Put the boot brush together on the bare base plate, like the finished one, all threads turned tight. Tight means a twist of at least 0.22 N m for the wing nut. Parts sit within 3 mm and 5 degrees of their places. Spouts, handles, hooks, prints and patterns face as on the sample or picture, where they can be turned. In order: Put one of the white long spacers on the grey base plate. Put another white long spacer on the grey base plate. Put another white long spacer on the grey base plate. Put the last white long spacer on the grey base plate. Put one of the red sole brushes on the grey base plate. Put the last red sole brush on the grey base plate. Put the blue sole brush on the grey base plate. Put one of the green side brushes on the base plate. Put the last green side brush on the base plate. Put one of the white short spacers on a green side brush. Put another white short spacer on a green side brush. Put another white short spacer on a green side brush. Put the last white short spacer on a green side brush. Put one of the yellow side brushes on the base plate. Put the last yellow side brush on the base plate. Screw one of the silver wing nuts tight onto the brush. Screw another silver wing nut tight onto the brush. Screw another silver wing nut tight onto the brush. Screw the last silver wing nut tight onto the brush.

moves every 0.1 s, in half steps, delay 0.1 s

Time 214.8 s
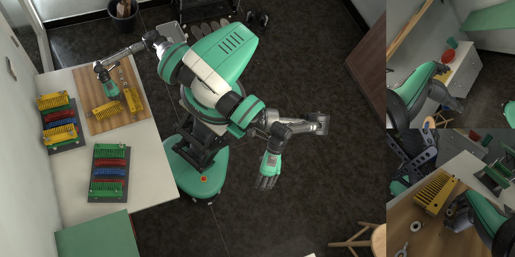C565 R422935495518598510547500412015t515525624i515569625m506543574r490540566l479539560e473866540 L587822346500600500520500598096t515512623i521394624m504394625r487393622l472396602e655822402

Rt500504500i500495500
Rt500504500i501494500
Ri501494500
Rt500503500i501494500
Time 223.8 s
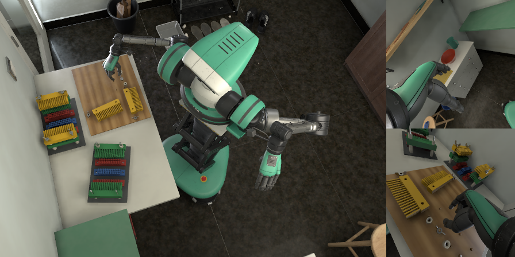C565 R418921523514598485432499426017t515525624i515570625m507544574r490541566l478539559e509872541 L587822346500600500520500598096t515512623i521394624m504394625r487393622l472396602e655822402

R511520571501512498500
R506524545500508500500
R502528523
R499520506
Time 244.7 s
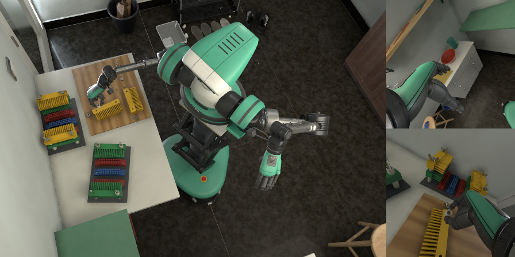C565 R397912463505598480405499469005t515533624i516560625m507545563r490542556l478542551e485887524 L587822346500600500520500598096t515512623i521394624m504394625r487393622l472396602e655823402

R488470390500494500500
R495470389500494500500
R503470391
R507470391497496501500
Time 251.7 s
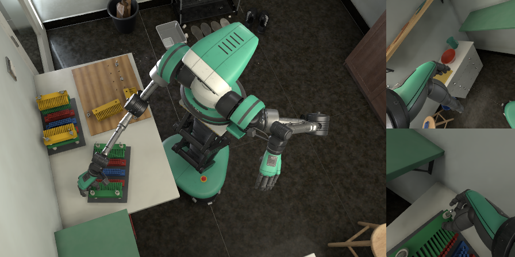C565 R401913350508598480411499455055t515505626i516592627m504558610r489542595l480537578e454876448 L587822346500600500520500598096t515512623i521394624m504394625r487393622l472396602e655823402

Ri505514497m500542515r498563527l491562527
Rm501522501r500537505l495550504
Rm500510500r501517498l499526493
Rr500507499l500510495
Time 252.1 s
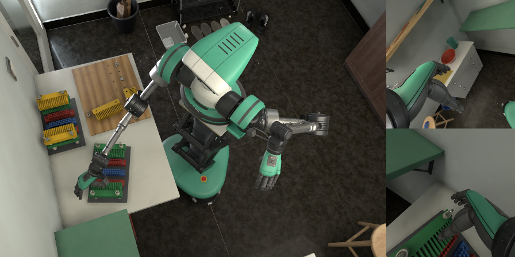C565 R401913350508598480411499455096t515488623i521606624m504604625r487602622l472599605e454876448 L587822346500600500520500598096t515512623i521394624m504394625r487393622l472396602e655823402

R501490503t500505501i500491501m500494500r500497499l500500501
R500472504t500509501
R499452515502494501500i500492501m500496500r500495500l500497502
R502440534501486503500i500499500m500499500r500496500l500501500
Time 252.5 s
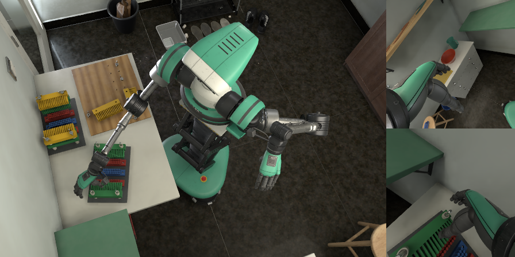C565 R402908351508598481411498454086t515496624i521597625m504599625r487599622l472599605e453875450 L587822346500600500520500598096t515512623i521394624m504394625r487393622l472396602e655823402

R503446559501478503500t500505501i500496501m500497500l500497501
R503466588501468503500t500501500i500499500m500498500r500499500l500501500e473518591
R505484606502460505500t500503500i500499500m499500500r500499500l500498501
R505492615502456505500t500499500i500501500m500498500
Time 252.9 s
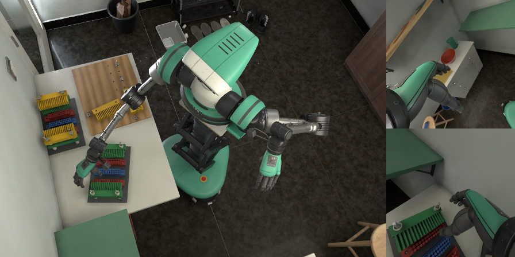C565 R403900367509598483423496436081t515499625i521594626m504597625r487597622l472597606e449879466 L587822346500600500520500598096t515512623i521394624m504394625r487393622l472396602e655822402

R507496616502456505500t500499500i500501500m500498500
R505496615502456505500
R505498615504456506500
R505496617505456504500
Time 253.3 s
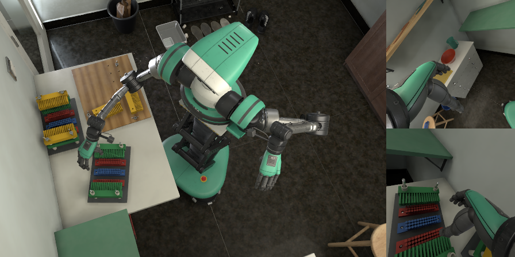C565 R405899391508599488447494416082t515499625i521595626m504595625r487596622l472597606e447879491 L587822346500600500520500598096t515512623i521394624m504394625r487393622l472396602e655822402

R506496618503456504500
R506496618503456504500
R507496616502456505500
R505496615502456505500e521468583
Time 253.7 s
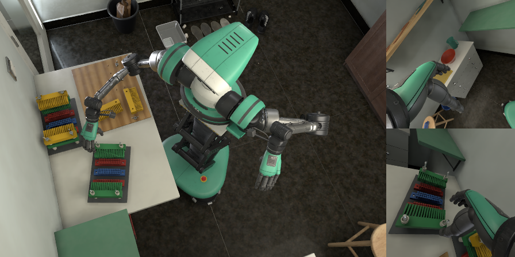C565 R407899415507600493475495403082t515499625i521595626m504595625r487596622l472597606e448872512 L587822346500600500520500598096t515512623i521394624m504394625r487393622l472396602e655822402

R505496615502456505500e529478571
R505496615502456505500e532484559
R506496618505456504500e534490549
R506496618505456504500
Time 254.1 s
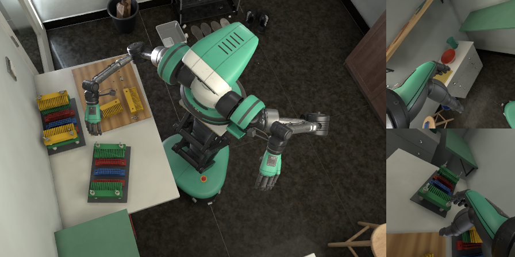C565 R408898438504600496507496400082t515499625i521595626m504595625r487596622l472597606e455869525 L587822346500600500520500598096t515512623i521394624m504394625r487393622l472396602e655822402

R506498618505456504500
R506500618502456505500
R505510611502458505500
R504528599503462504500
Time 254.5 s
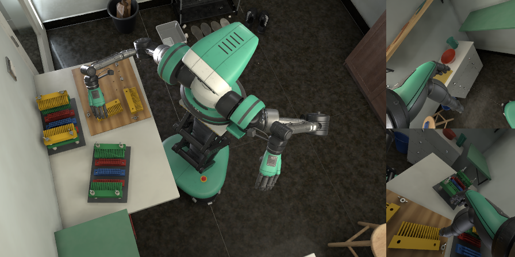C565 R410898461500600498537498407082t515499625i521595626m504595625r487596622l472597606e463869532 L587822346500600500520500598096t515512623i521394624m504394625r487393622l472396602e655822402

R502552576504472502500
R501576549504482502500
R501590527
R499594511
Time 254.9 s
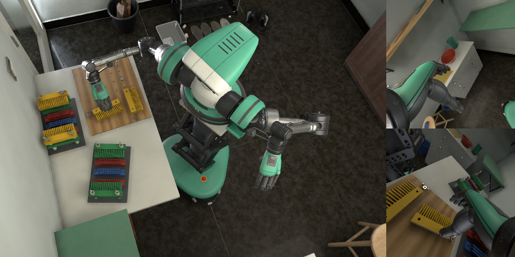C565 R410912472499600499550500414082t515499625i521595626m504595625r487596622l472597606e467871533 L587822346500600500520500598096t515512623i521394624m504394625r487393622l472396602e655822402

R499582502
R500562500500498500500
R500538500
R500516500
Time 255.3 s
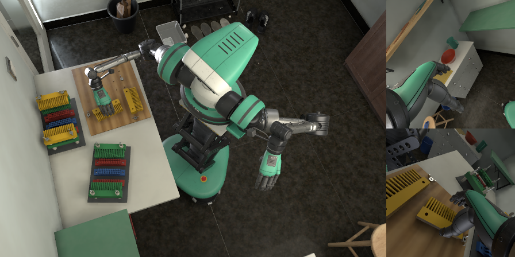C565 R410925472499600499551500414082t515499625i521595626m504595625r487596622l472597606e468873531 L587822346500600500520500598096t515512623i521394624m504394625r487393622l472396602e655822402

hold
hold
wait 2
R499510502502502501500
R499522502
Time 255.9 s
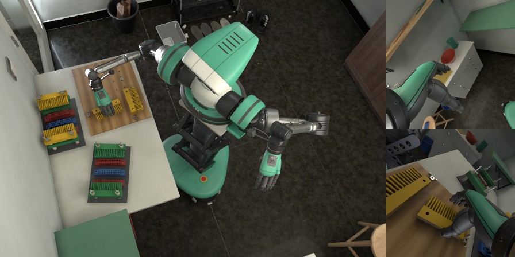C565 R410926472499600499551500414082t515499625i521595626m504595625r487596622l472597606e468874531 L587822346500600500520500598096t515512623i521394624m504394625r487393622l472396602e655822402

R499530502
R497530501
R500524500
R500518500
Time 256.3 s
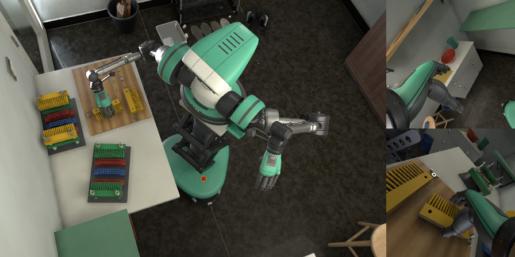C565 R409932473499600500550501414082t515499625i521595626m504595625r487596622l472597606e468875530 L587822346500600500520500598096t515512623i521394624m504394625r487393622l472396602e655822402

R500510500
hold
hold
hold
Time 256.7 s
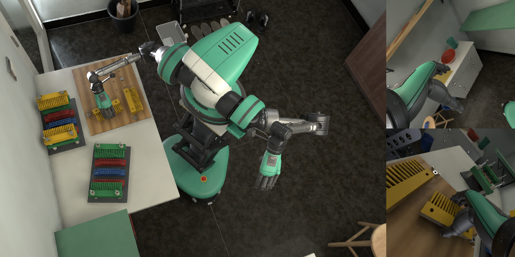C565 R410934473498600500550501414082t515499625i521595626m504595625r487596622l472597606e468875530 L587822346500600500520500598096t515512623i521394624m504394625r487393622l472396602e655822402

Rt500504500i500496500m500495500r500495500l500496502
hold
Rt500504500i500496500m500495500r500495500l500496502
Rt500504500i500496500m500495500r500495500l500496501
Rt500504500i500496500m500495500r500495500l500496501
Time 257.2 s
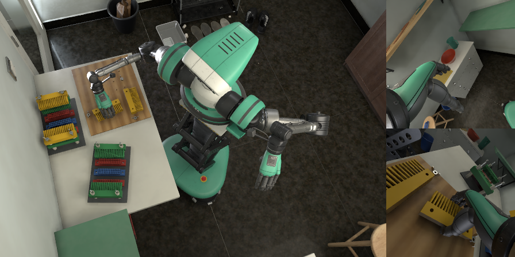C565 R410934473498600500550501414071t515503625i521590626m504590625r488590622l472591609e468875530 L587822346500600500520500598096t515512623i521394624m504394625r487393622l472396602e655822402

Rt500504500i500496500m500495500r500495500l500495500
Rt500499500i500496500m500501500r499500500l500499499
Ri500501500m500500499r501500500l500505498
Rt500523499i500491500m500494499r500497500
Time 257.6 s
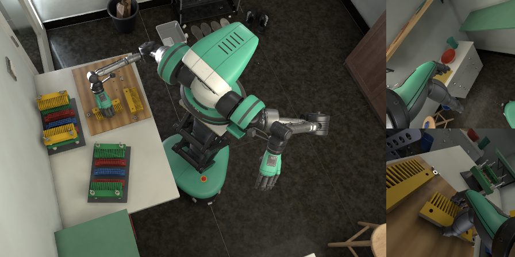C565 R410933473498600500550501414071t516502624i521587625m504588625r487587622l473585610e468875530 L587822346500600500520500598096t515512623i521394624m504394625r487393622l472396602e655822402

Rt502545492i499478498m500487498r500494500l499504499
Rt505559482i499468495m500483497r500492500l499501500
Rm501482497r501491499
R500490500t504557481i500466494m501480497
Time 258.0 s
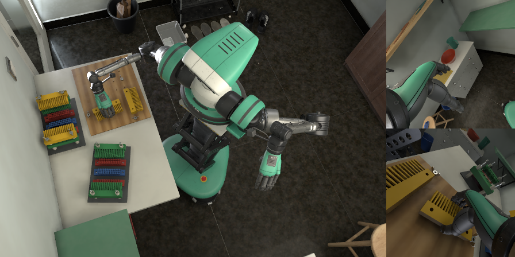C565 R409933473498600500550501414065t517507625i520587625m504587625r487587622l473587610e468875530 L587822346500600500520500598096t515512623i521394624m504394625r487393622l472396602e655822402

R500472500e496486509
R501448494t502557481r500491500
R502428481500504500500
R506422459500508500500
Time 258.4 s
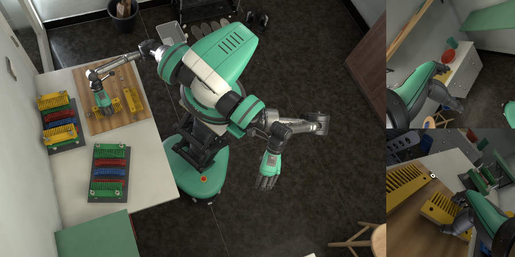C565 R410924471498600500549501413065t517507625i521587626m504587625r487586622l473587610e467873532 L587822346500600500520500598096t515512623i521394624m504394625r487393622l472396602e655822402

R512428433500514500500
R515438412500520500500
R516446401501522498500
R515448397500522500500
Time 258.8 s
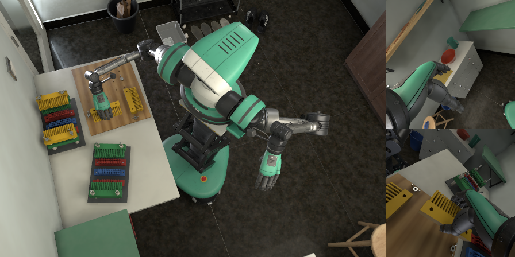C565 R413911455499600501538502408065t517507625i521587626m504587625r487586622l473587610e464872529 L587822346500600500520500598096t515512623i521394624m504394625r487393622l472396602e655822402

R517450398498522499500t501557480r501491499
R517450398498524499500
R517450398498524499500
R515448397497524501500
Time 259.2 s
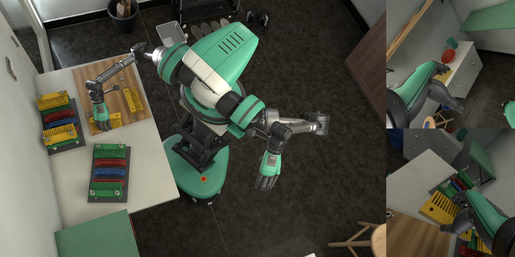C565 R416901434499600501522502403065t517507625i521587626m504587625r487587622l473587610e456871523 L587822346500600500520500598096t515512623i521394624m504394625r487393622l472396602e655822402

R515450397497522501500
R516452401499522502500
R516456410499520502500
R513468426497516501500t500557480
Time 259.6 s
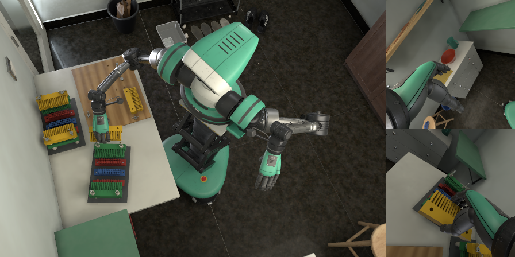C565 R419892415498600502507502400065t517507625i521587626m504587625r487587622l473587610e446870511 L587822346500600500520500598096t515512623i521394624m504394625r487393622l472396602e655822402

R509488444498512499500
R505514467498508499500
R502536486
R502542496
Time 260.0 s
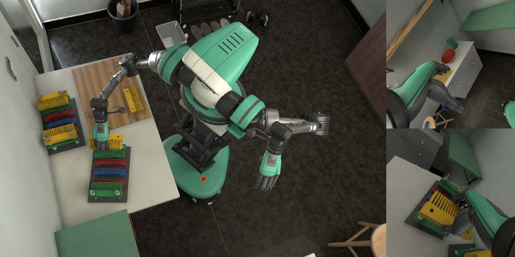C565 R420893407499600501501501400065t514507625i521587626m504587625r487587622l473587610e445873505 L587822346500600500520500598096t515512623i521394624m504394625r487393622l472396602e655822402

R500530500
R500516500t504557481
hold
hold
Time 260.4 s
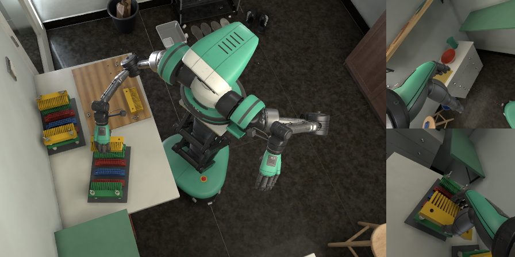C565 R420898407499600500501500400065t514507625i521587626m504587625r488587622l473587610e447874506 L587822346500600500520500598096t515512623i521394624m504394625r487393622l472396602e655822402

hold
hold
R499506502
R500512500501500503500
R500516500
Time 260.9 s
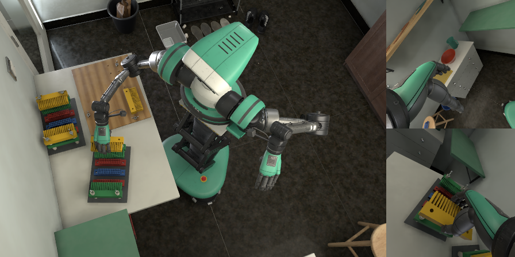C565 R420899407498600501501501400065t514507625i521587626m504587625r488587622l473587610e447874506 L587822346500600500520500598096t515512623i521394624m504394625r487393622l472396602e655822402

R502514501
R502514501
R500514500
R500514500t505557481
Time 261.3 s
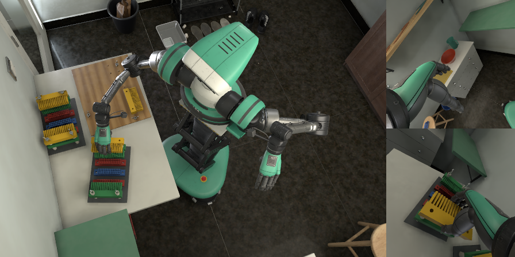C565 R420902407498600501501501400065t514507625i521587626m504587625r488587622l473587610e448875506 L587822346500600500520500598096t515512623i521394624m504394625r487393622l472396602e655822402

R500512500
R500508500
hold
hold
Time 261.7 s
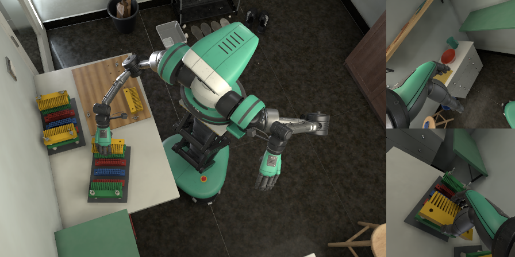C565 R420904406497600501501501400065t515507625i521587626m504587625r488587621l473587610e448875506 L587822346500600500520500598096t515512623i521394624m504394625r487393622l472396602e655822402

hold
R499494502
R499490502
R499494502498498499500
R500500500
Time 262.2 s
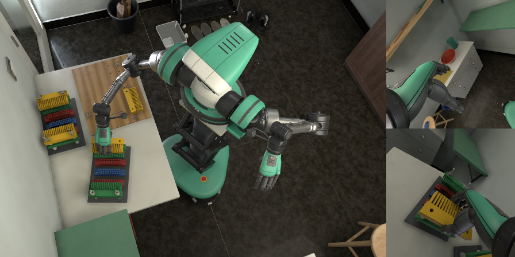C565 R420903407498600500502500400065t515507625i521587626m504587625r488587622l473587610e448875506 L587822346500600500520500598096t515512623i521394624m504394625r487393622l472396602e655822402

R500506500500500500500
R500508500
hold
hold
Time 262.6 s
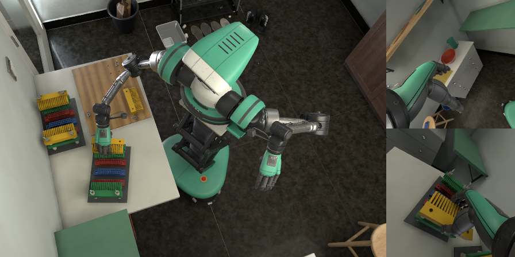C565 R420904407498600500502500400065t515507625i521587626m504587625r488587621l473587610e448875506 L587822346500600500520500598096t515512623i521394624m504394625r487393622l472396602e655822402

hold
R500496500
R500490500
hold
R498498499
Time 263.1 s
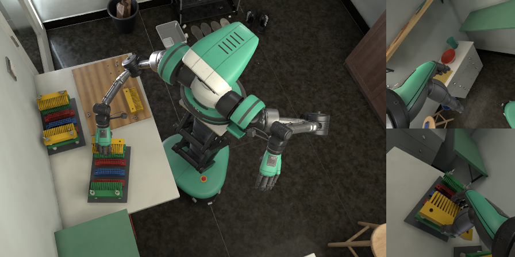C565 R420903407498600500502501400065t515507625i521587626m504587625r488587621l473587610e448875506 L587822346500600500520500598096t515512623i521394624m504394625r487393622l472396602e655822402

R498504499
R500506500t505557481m500480496
hold
hold
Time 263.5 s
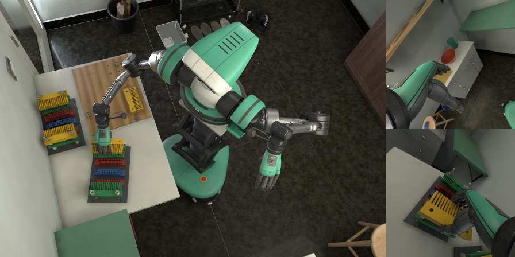C565 R420904406498600500502500400065t516507625i521587626m504587625r488587621l473587610e448875506 L587822346500600500520500598096t515512623i521394624m504394625r487393622l472396602e655822402

R499500502
hold
R499500502500500500500
hold
R500504500
R500514500
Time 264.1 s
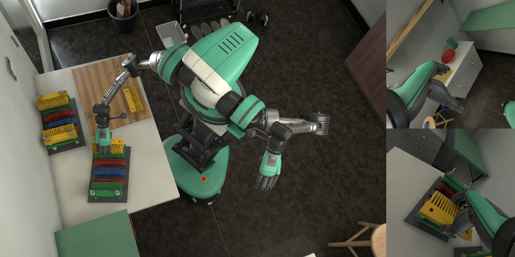C565 R420905406498600500502500400065t516507625i521587626m504587625r488587621l473587610e448875506 L587822346500600500520500598096t515512623i521394624m504394625r487393622l472396602e655822402

R502520501
R502520501
R500516500
R499514502
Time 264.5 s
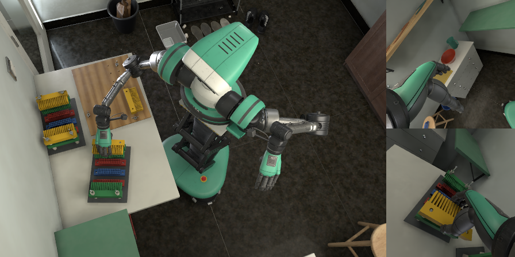C565 R420909406498600500502500400065t516507625i521587626m504587625r488587621l473587610e449876506 L587822346500600500520500598096t515512623i521394624m504394625r487393622l472396602e655822402

R499510502
hold
hold
hold
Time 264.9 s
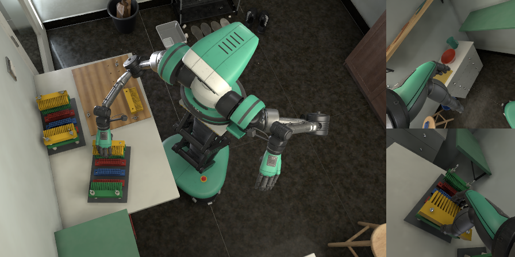C565 R420910406498600500502500400065t516507625i521587626m504587625r488587621l473587610e450877507 L587822346500600500520500598096t515512623i521394624m504394625r487393622l472396602e655822402

Rt502545490i499474497m501485498r500493500
Rt500516499i500491500m500495500r500498500
Rt500499500i500501500m500501500r500501500
R500500500500500500500t500499500i500501500r500501500l500501500
Rt500499500i500502500m500502500r500502500l500502499
Rt500499500i500502500m500502500r500502500l500503499
